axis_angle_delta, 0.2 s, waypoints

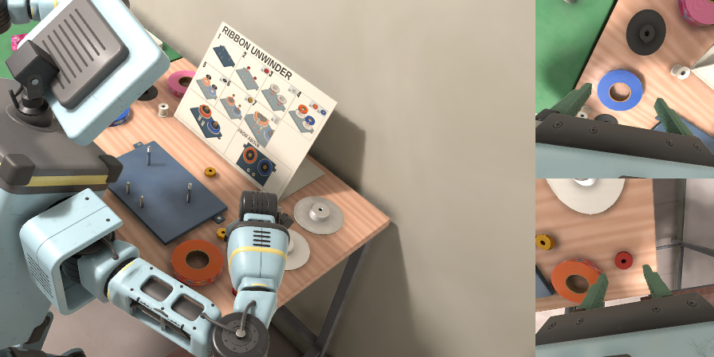R 375 -381 926, 0 0 -100, 1 -100 0, 62. L 538 320 960, 0 0 -100, 35 -94 0, 110. Base. Camera -331 -908 2054, 58 43 -69, 70 -70 15

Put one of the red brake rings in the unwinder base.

right position: -0.1 0.2 -3.1; rotation: 0.16 -0.94 0.30 0.4
left position: 0.0 0.0 0.0
base: 0.0 0.0 0.0
